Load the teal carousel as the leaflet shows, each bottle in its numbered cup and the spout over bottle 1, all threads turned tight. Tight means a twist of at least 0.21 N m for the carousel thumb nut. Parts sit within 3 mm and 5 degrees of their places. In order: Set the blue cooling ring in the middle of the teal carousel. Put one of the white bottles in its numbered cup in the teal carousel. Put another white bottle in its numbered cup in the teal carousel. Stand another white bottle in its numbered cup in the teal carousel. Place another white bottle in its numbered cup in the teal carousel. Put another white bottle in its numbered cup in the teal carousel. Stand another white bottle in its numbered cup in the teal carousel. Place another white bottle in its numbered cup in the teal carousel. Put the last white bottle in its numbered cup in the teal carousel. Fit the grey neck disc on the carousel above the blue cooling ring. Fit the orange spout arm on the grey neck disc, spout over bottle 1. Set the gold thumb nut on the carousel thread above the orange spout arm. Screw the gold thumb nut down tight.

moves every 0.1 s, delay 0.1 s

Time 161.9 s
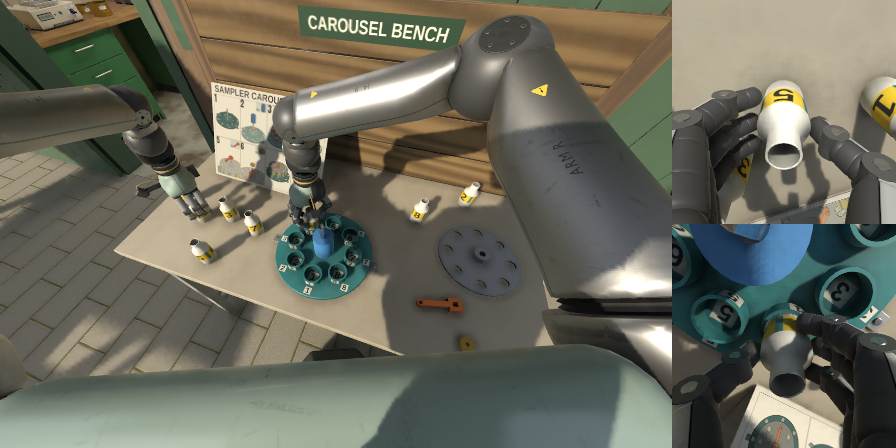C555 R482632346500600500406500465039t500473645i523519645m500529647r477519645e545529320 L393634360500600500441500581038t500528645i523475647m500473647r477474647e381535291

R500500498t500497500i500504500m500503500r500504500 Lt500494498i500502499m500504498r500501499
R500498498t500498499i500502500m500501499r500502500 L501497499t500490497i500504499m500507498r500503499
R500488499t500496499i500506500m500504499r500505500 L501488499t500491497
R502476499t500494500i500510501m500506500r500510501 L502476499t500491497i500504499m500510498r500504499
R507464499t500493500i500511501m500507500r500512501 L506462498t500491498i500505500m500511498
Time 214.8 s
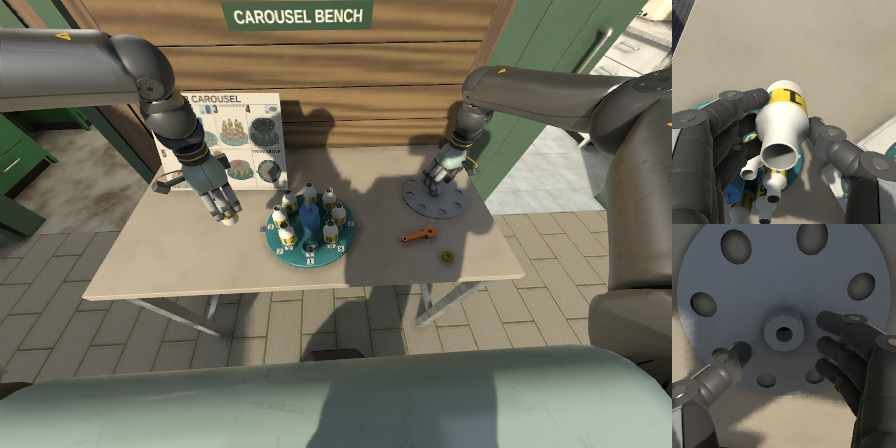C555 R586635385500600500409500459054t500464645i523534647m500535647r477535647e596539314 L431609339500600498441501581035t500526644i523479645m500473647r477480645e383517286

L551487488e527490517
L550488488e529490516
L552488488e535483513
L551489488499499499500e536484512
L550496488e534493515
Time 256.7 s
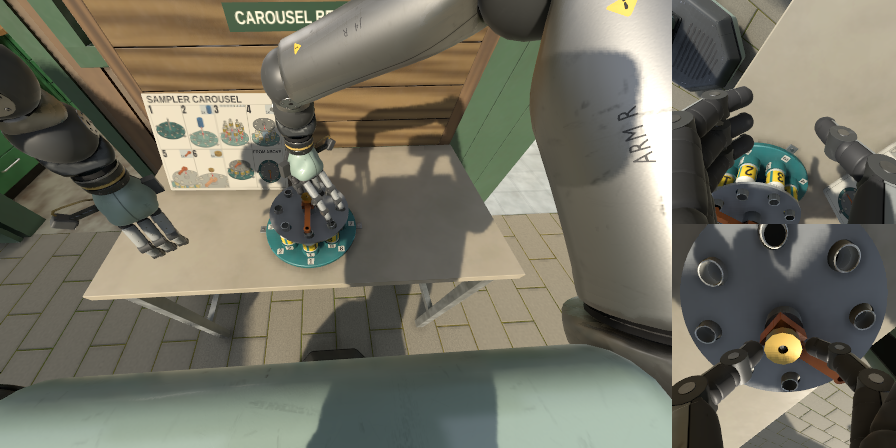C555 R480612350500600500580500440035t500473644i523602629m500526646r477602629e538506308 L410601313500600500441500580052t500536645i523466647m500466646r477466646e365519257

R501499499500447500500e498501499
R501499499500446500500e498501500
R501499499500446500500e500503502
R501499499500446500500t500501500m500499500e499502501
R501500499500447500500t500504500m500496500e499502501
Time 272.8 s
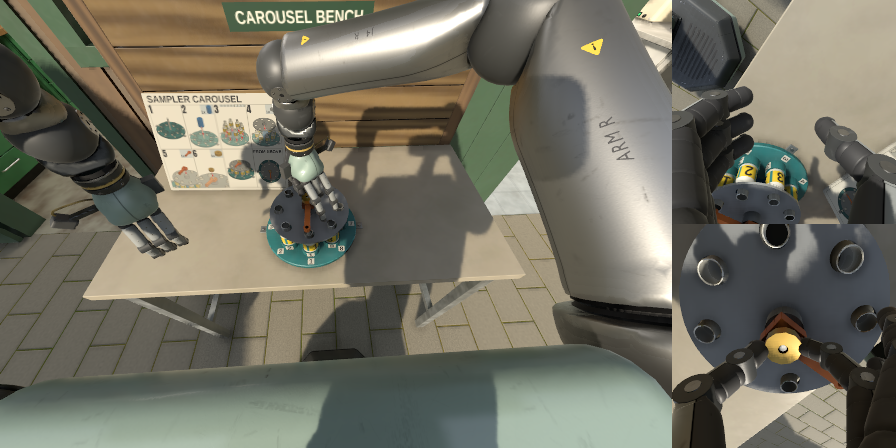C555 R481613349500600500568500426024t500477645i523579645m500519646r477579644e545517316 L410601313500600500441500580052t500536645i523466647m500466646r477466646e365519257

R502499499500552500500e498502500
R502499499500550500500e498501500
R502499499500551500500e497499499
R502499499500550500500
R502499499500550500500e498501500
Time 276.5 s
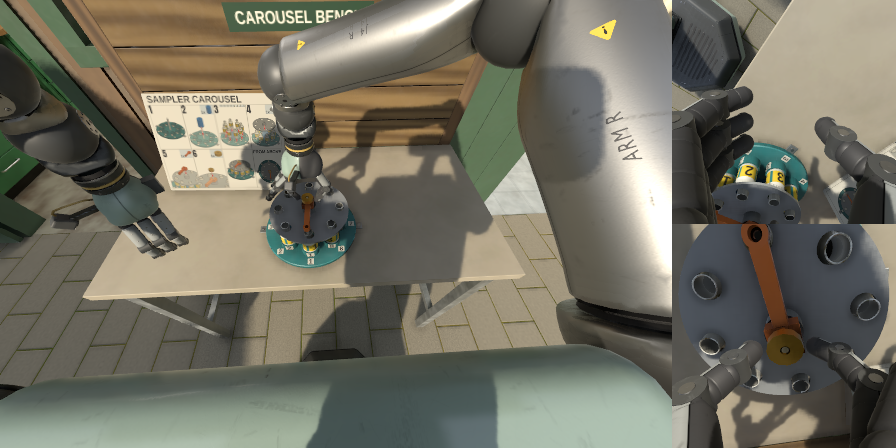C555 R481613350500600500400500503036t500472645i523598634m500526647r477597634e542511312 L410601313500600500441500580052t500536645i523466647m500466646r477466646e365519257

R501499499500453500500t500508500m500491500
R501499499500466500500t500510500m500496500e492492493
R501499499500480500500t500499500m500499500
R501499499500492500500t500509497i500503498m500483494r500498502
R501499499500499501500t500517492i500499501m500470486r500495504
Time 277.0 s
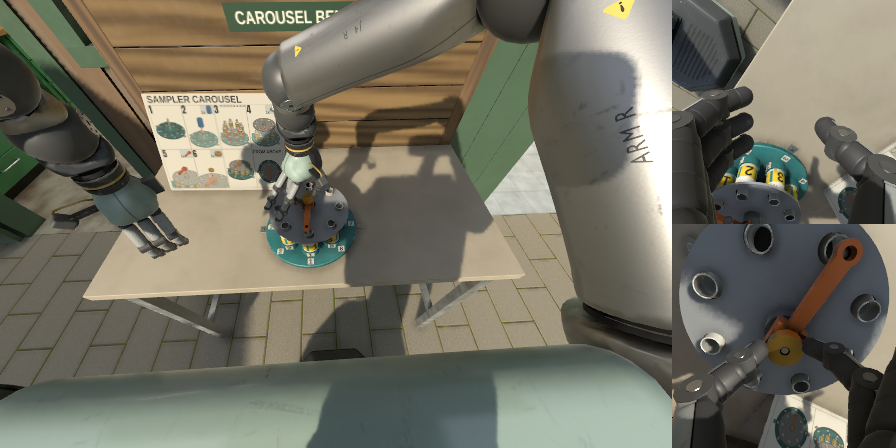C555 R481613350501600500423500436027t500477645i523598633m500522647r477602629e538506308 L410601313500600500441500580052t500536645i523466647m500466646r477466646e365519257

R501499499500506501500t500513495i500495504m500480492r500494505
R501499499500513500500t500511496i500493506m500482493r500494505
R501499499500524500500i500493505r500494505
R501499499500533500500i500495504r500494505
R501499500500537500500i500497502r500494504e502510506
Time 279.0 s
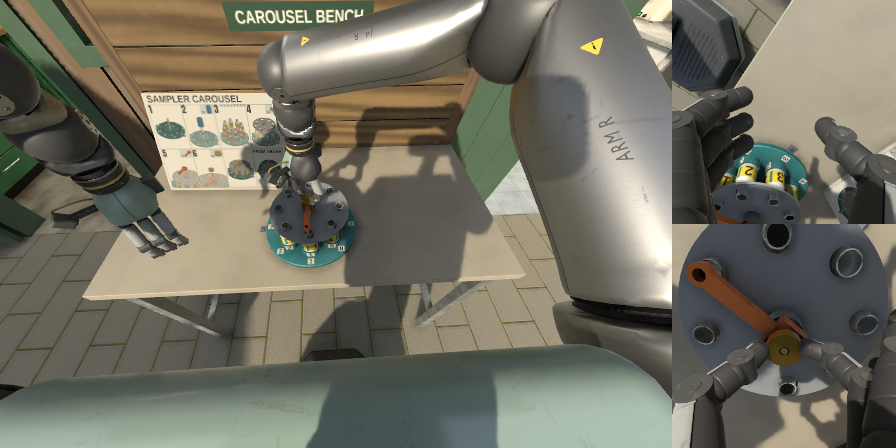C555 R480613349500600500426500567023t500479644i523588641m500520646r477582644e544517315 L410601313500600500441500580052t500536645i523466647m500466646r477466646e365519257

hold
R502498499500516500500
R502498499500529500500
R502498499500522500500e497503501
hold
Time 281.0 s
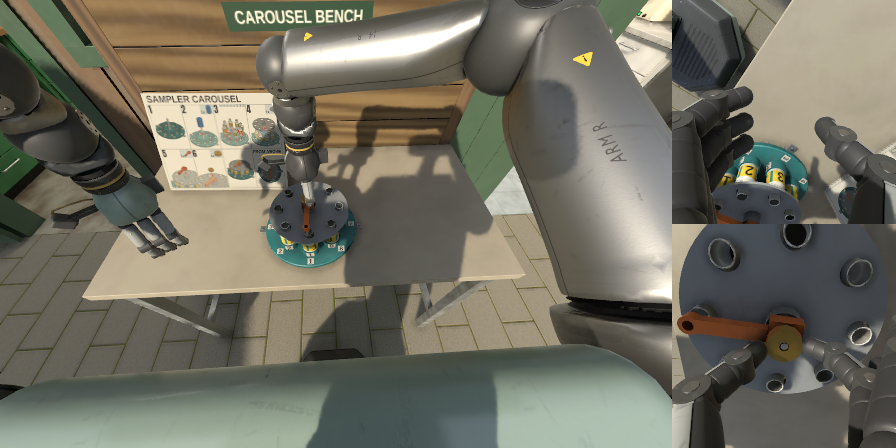C555 R481612350500600500474500597029t500477644i523588641m500523647r477582644e545520317 L410600313500600500441500580052t500536645i523466647m500466646r477466646e365519257

R500499499t500496500m500502499
R501497499t500499500i500506497m500502500r500501499
R502488499500499500500t500499500i500509495r500510493
R505478498i500513491m500502501r500512492e501486494
R516469493500498500500t500499501i500508494r500513491e513473489
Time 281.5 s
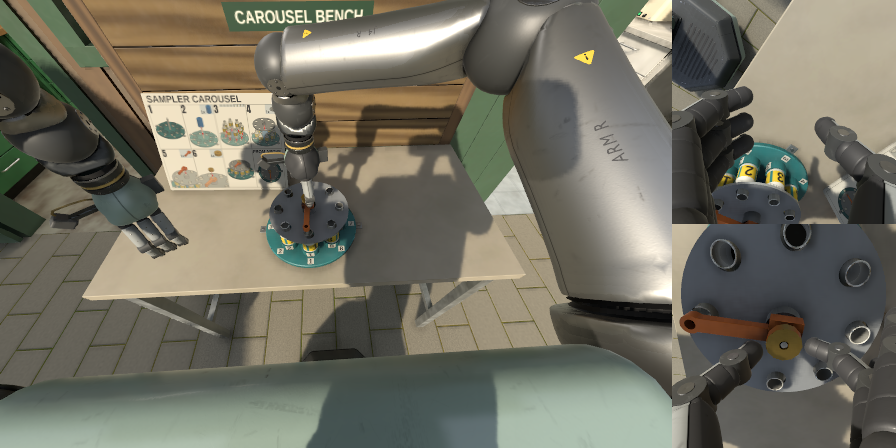C555 R481610350500600500473500596035t500473644i523587641m500525646r477584642e545519317 L410601313500600500441500580052t500536645i523466647m500466646r477466646e365519257

R529464487500497500500i500510492r500512491e527469487
R540471483500497500500r500508494e540477490
R547482481500497500500i500508494r500506496e546484491
R550486481500497500500i500506494e546481484
R549487481499497500500i500504497r500501499e544482481
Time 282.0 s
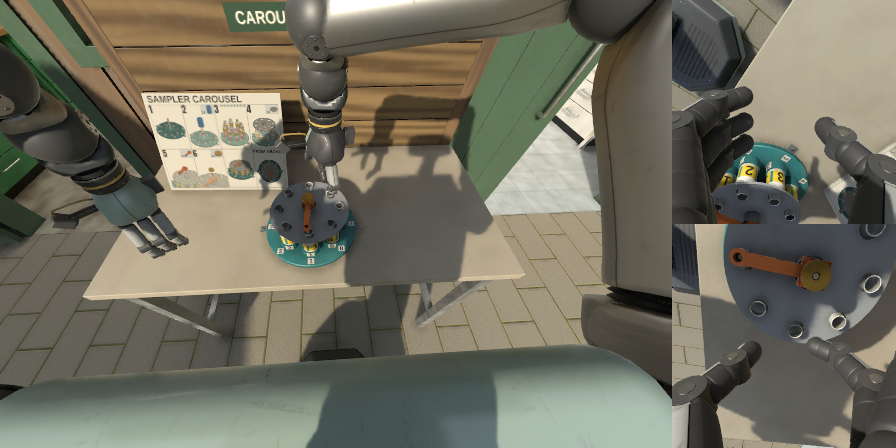C555 R497596343500600501469499595037t500472645i523599633m500527647r477601630e563506311 L410601313500600500441500580052t500536645i523466647m500466646r477466646e365519257

R548487480499497500500e545488481
R546488480500497500500r500502498
R538491484500497499500
R526493490
R513496495
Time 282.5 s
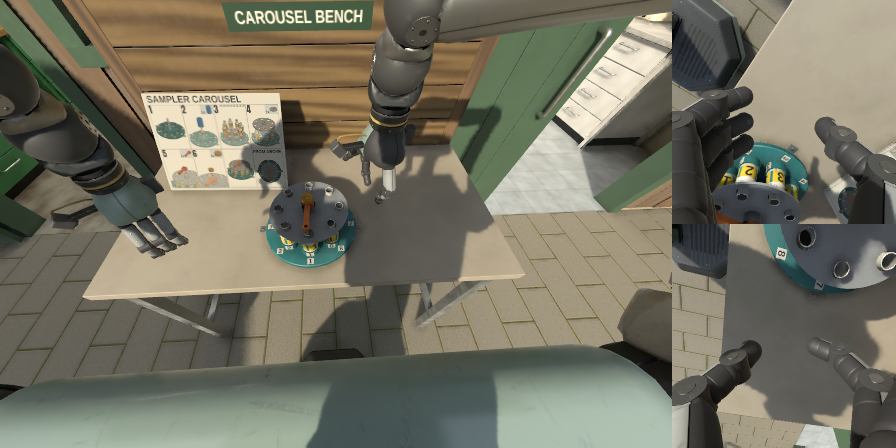C555 R521589334500600501463499593037t500472645i523603629m500527647r477600631e587500301 L410600313500600500441500580052t500536645i523466647m500466646r477466646e364519257

Rr500503497
R500500499
hold
hold
hold
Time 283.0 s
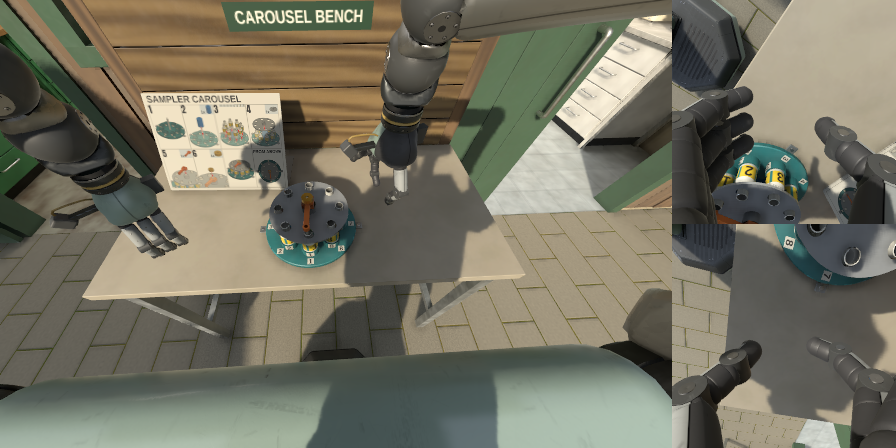C555 R524588333500600500463500593037t500472645i523603629m500527647r477600631e590500299 L410601313500600500441500580052t500536645i523466647m500466646r477466646e364519257

hold
hold
hold
hold
hold
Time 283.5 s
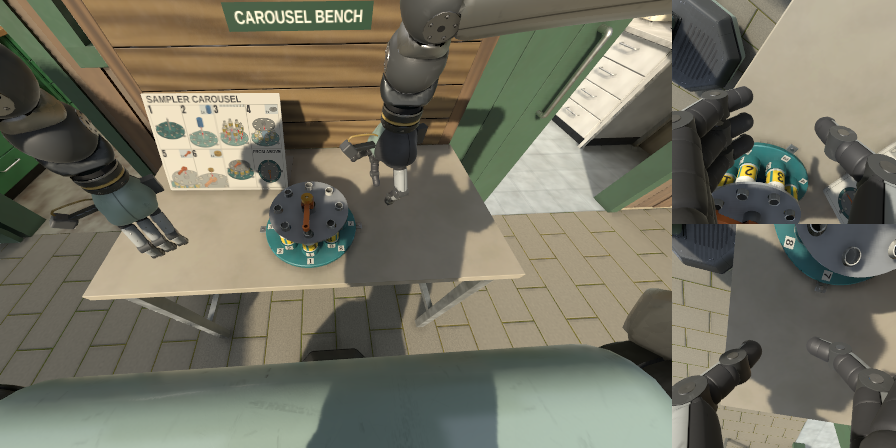C555 R524588333501600500463500593037t500472645i523603629m500527647r477600631e590500299 L410601313500600500441500580052t500536645i523466647m500466646r477466646e364519257

hold
hold
hold
hold
hold
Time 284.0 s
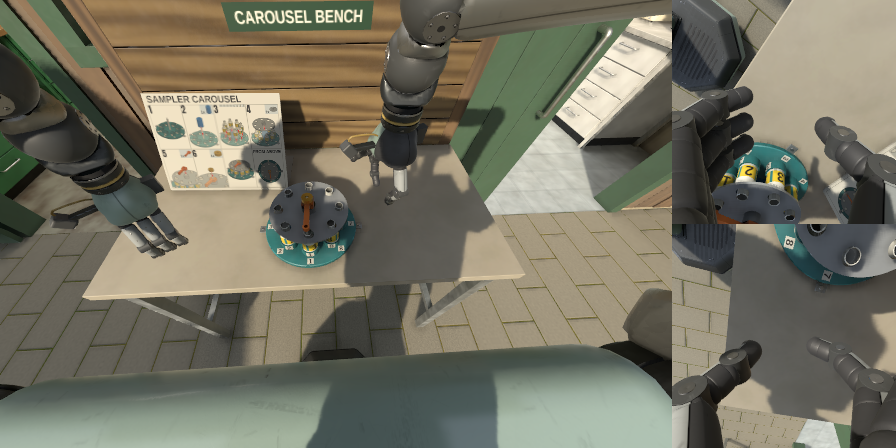C555 R524588333501600500463500593037t500472645i523603629m500527647r477600631e590500299 L410601313500600500441500580052t500536645i523466647m500466646r477466646e364519257

done
